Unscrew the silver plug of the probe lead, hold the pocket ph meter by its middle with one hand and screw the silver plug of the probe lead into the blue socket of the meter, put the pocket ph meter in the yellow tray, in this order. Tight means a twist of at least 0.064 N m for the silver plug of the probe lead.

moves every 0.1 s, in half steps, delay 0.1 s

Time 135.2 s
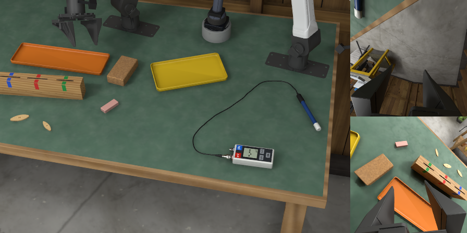C546 R416785605497582443427459445075 L633789554524586454578511561075

hold
L481500493500516500500
L450500483499544498500
L412490458497578495500
L373476428492616491500
L342474410492640491500
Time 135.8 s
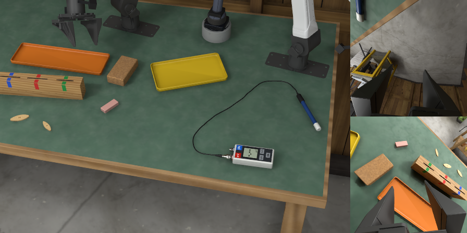C546 R416785605497582443427459445075 L630789552520586452584510554075

L329480405493652493500
L328484403492656491500
L327496406493656493500
L325508417496658493500
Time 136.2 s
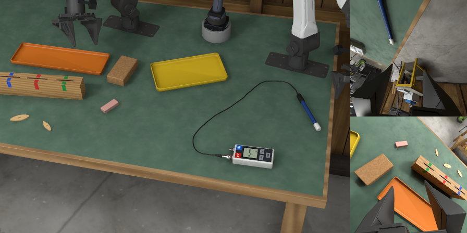C546 R416785605497582443427459445075 L608786539491584446600507493075

L325512424496658493500
L329514426494658494500
L332516431495658496500
L337522438498654497500
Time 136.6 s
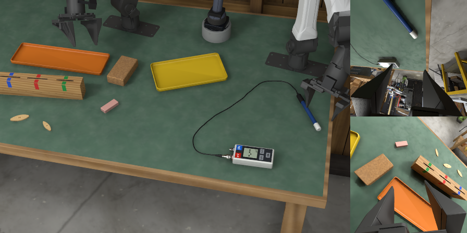C546 R416785605497582443427459445075 L584788525461585464572503430075

L341528445501648497500
L360530456502632496500
L385528464504610495500
L419522472504580495500
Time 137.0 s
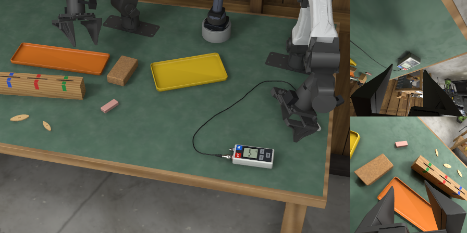C546 R416785605497582443427459445075 L561791513449586493513499401075

L451514477504550495500
L476510485501528494500
L491508494
hold
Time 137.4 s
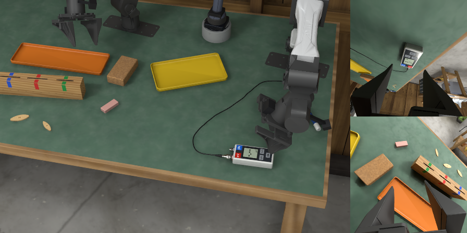C546 R416785605497582443427459445075 L550793507450586508482499402075

hold
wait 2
L497510495501504497500
L483518485492502498500
L466528477483502499500
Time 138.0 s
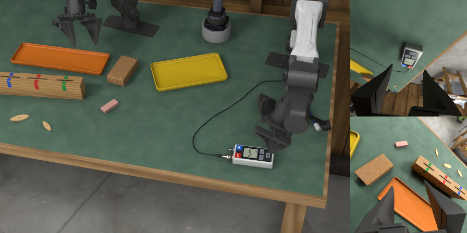C546 R416785605497582443427459445075 L550793507451587509481499402075

L447548478478502500500
L435568488480502499500
L437578496487502499500
L447576497492500498500
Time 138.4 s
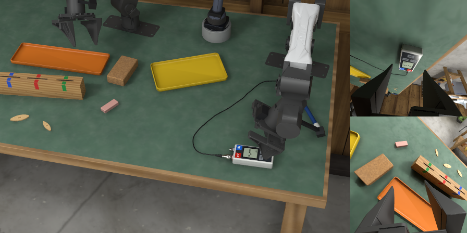C546 R416785605497582443427459445075 L546800507452587507479497402075

L461566495494498499500
L474562498
L484558506502496496500
L491552511507498496500
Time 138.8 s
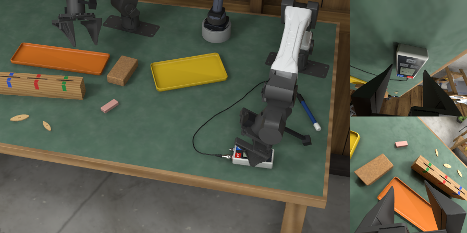C546 R416785605497582443427459445075 L539808508451587505477493403075

L495542511
hold
hold
L501524509504498495460
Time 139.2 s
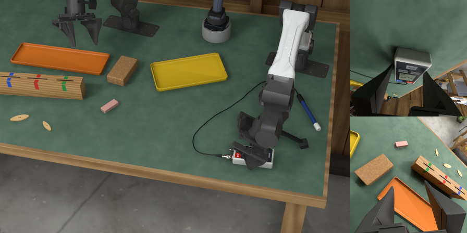C546 R416785605497582443427459445075 L538811508452587506477494403075

L501524509506498494460
L501524509507498496460
L500524507504498495490
L501524509504498495490
L501524509504498495490
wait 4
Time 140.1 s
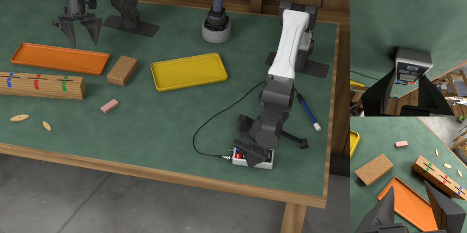C546 R416785605497582443427459445075 L537811508452587506478494403055

R514486488486482519473 L492486513503506501500
R529470476472464538500 L482448519500512507500
R556450461455440563500 L469414530498518511500
R586434448443418581500 L457386543497526517500
R604424440435406594500 L436372559493536526500
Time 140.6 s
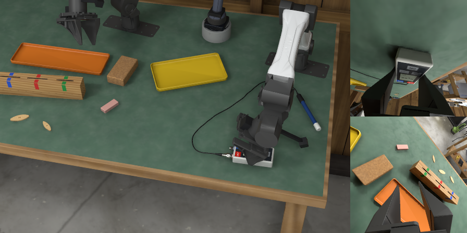C546 R420782603494576435441445441048 L537810510452587509475496403055

R613422439431402599500 L420368572487546535500
R614428441430402601500 L409378587484552542500
R615436445430402601500 L401394597484558544500
R615448445432404600500 L399414608485560543500
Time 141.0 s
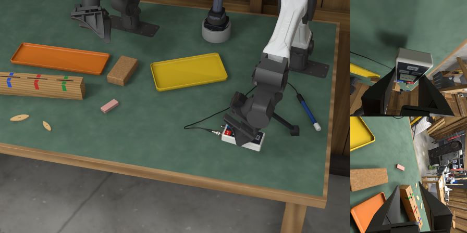C546 R436773596501553415495415447048 L529796517445583514460489409055

R617460444434404599500 L398426613487562545500
R617456444430406601500 L400432610487560545500
R618452439426406602500 L403432607487558545500
R617458437425410597500 L412432599487552542500
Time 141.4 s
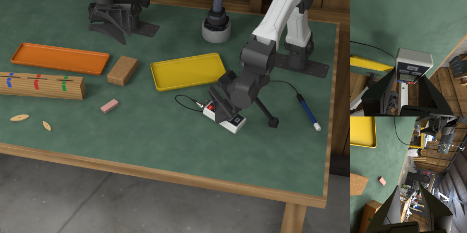C546 R454768589525533409548414482048 L516789532439575526440478423055

R617462430428416591500 L423436590488546537500
R607464419435432576500 L442446572493534529500
R593466412447450557500 L459456551494524521500
R572474416463472532500
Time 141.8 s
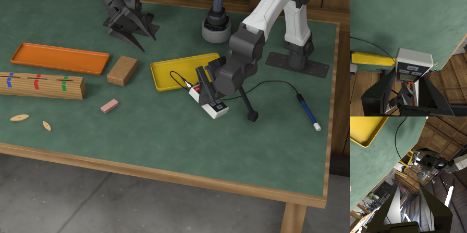C546 R471768581550525417573437525048 L506785543437569535430468437055

R548486425481492510500
R532490443491500501500
R521490460496502498500
hold
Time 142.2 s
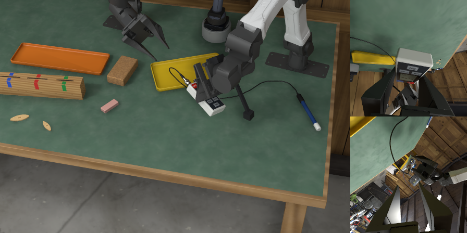C546 R479770573555525420575445535048 L505784544437568536428467439055

hold
R506476484
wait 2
R516478466491504497500
R526478445488506493500
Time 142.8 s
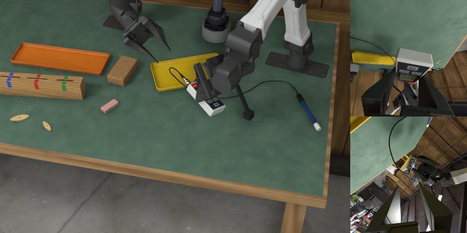C546 R480769572555525420575444535048 L505784544437568536428467439055

R545482422489506488500
R559488411495508477500
R563488410506510462500
R563488418518512447500
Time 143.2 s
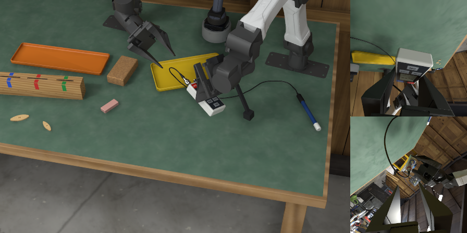C546 R484771566555523420574442534048 L505784544437568536428467439055

R556484425529516435500
R547482433536518428500
R540484445536518431500
R532488455531516441500
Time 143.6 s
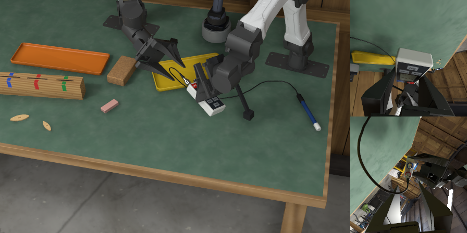C546 R492774557556522420561424522048 L505784544437568536428467439055

R525490465521512460500
R517492472
R512488478503504486500
hold
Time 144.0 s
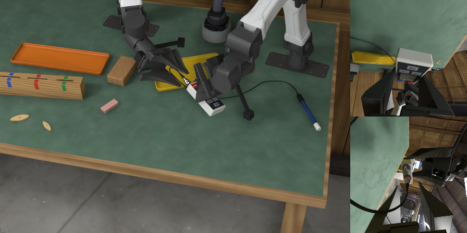C546 R495775553556522420545411507048 L505784544437568537428467439055

hold
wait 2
R516504499499496496500
R523516509502492496500
R528510496499492496500
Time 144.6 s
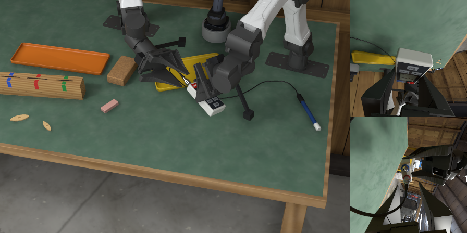C546 R495775552556522420543410505048 L505784544437568537428467439055

R529502483496496498482
R528498477
R523490473
hold
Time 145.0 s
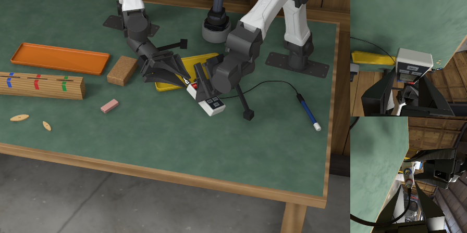C546 R498778552558523421543410505030 L505784544437568537428467439055

hold
hold
R508492487496500498470
hold
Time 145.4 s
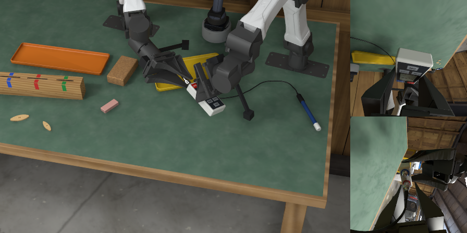C546 R499776551558521421543410507030 L505784544437568537428467439055

hold
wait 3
R503488491473492532500
R496488491449482568500
R491486489420474608500
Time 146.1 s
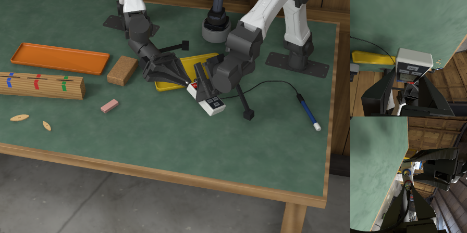C546 R498777550557522421543410506014 L505784544437568536428466439055

R486486490401466637500
R482492495392462656500 L491472518
R480496499387460666500
R481488496381462668500
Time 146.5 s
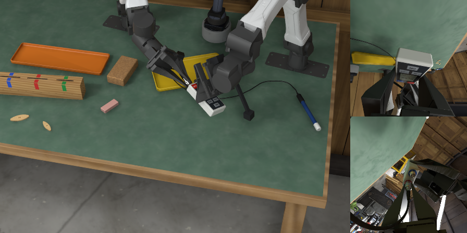C546 R498776550558521421573444539014 L505784544437569536428466439055

R484476494375464669500
R486468493372464666500 L492472520
R488466493373464663500
R493474493376462661500
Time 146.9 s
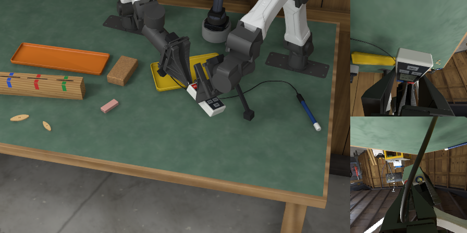C546 R499776550558521421575525562014 L505784543437569535428466439055

R498484494378462660500
R503486498380460659500
R507488500383460652500
R508494502393462638500
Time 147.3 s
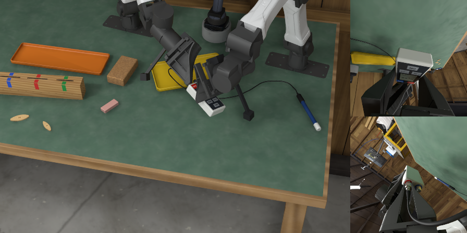C546 R499776551559521422525587542014 L505784543436569535429465439055

R507502503408464618500
R505512504437472585500
R502520503463482553500
R503520505
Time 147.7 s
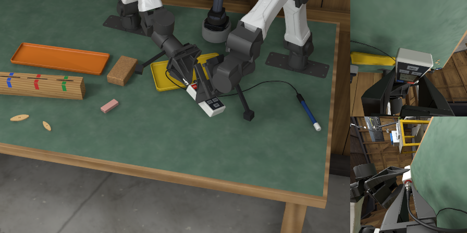C546 R498776551558521422469595503014 L505784543436569535429465439055

hold
hold
hold
R502520503
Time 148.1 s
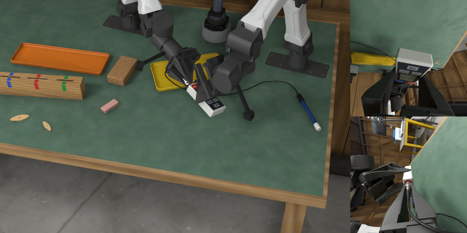C546 R498776551558521422459591494014 L505784543436569535429465439055

R502520503502494503512
hold
hold
hold
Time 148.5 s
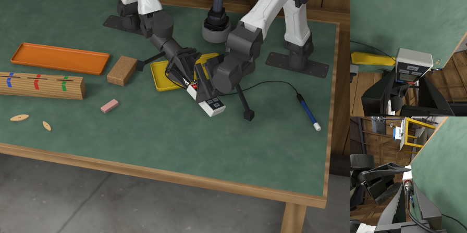C546 R499777551559521422459591493026 L505784543437569536429466439055

R498512501514504486500
R497502499535514455500
R498498504561526419508
R499498510588534387500
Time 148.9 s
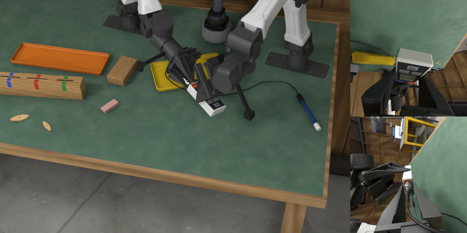C546 R499777551560521423461592496026 L505784544437569536429466439055

R499486513602540365500
R498482518612542354500
R500482519614540350500
R505482518612538351500
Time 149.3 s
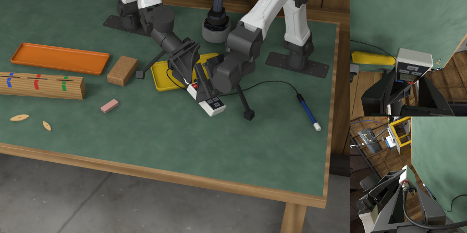C546 R498777552560522423509594533034 L505784544437569536429466439055

R506490513614536353500
R513498508615536354500
R519496507613534356500
R522488505610534355500
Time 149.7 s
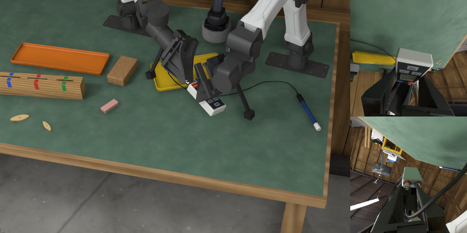C546 R497777553558522422564548561034 L505784544437569536428467439055

R521484498607532354500
R516482494607532354500
R512482489606530353500
R513478487604530352500
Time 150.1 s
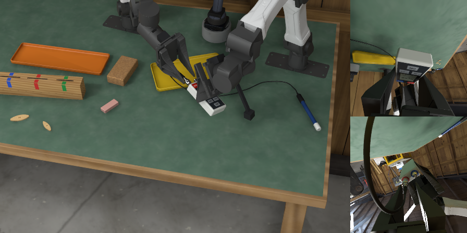C546 R498774553559520422580475555034 L505784544437569536428467439055

R512476485604532352500
R509486489604534352500
R505492489605536354500
R501496490604536357500
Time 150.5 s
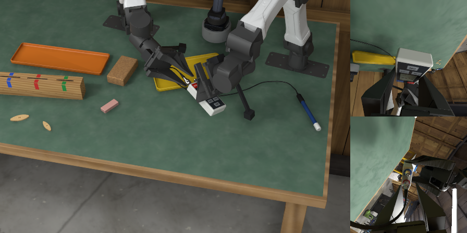C546 R498775552559521422552416517034 L505784544437569536428467439055

R498506494598534365500
R501512494588532379500
R501516497570526406492
R501520502547518437500
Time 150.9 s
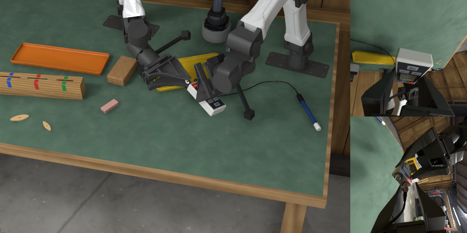C546 R499776551558521422497404472034 L505784544437569536428467439055

R499520503529512464473
hold
hold
hold
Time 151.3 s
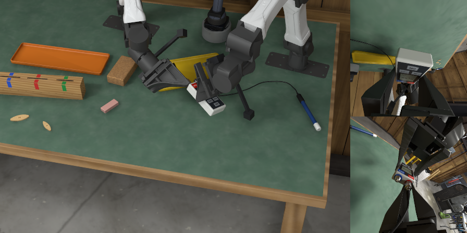C546 R498777551559522422473415455014 L505784544437568536429466439055

hold
hold
R502500499478492529500
R501492497453480563500
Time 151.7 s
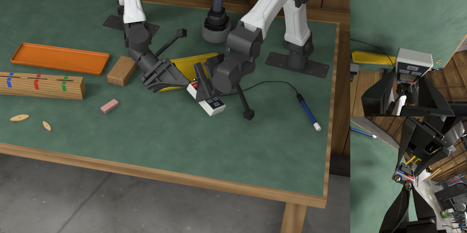C546 R498777551559523422472416454014 L505784544437568536429466439055

R496494498425470600500
R492496496407462631500
R492494496396460648500
R491494494394462654500
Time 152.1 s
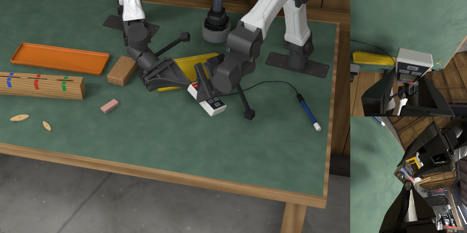C546 R498777550559522422507403478014 L505784544437569536428467439055

R487490492392464656500
R483488489392466653500
R482482488392466653500
R482478488393468650500
